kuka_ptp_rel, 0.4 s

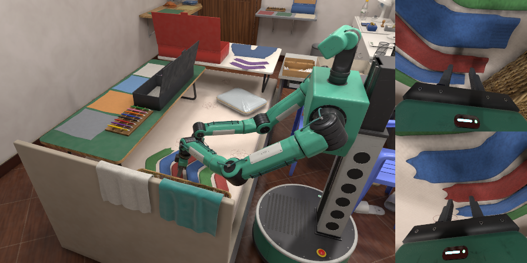R joints 40 -7 -29 53 1 -82 50, 726 -44 45, 25 -10 -96, 38 93 0, 40. L joints 54 14 -67 56 41 -72 59, 742 136 45, 25 8 -97, -31 95 0, 40. Torso joints 486. Base. Camera 266 1227 1150, 26 -78 -57, -95 -32 0

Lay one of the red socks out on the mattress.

R: PTP_REL {A1 0.06, A2 -0.27, A3 -0.06, A4 -1.21, A5 -0.15, A6 1.02, A7 0.16}
L: PTP_REL {A1 -0.40, A2 -0.21, A3 -0.01, A4 -0.77, A5 -0.22, A6 0.77, A7 -0.23}
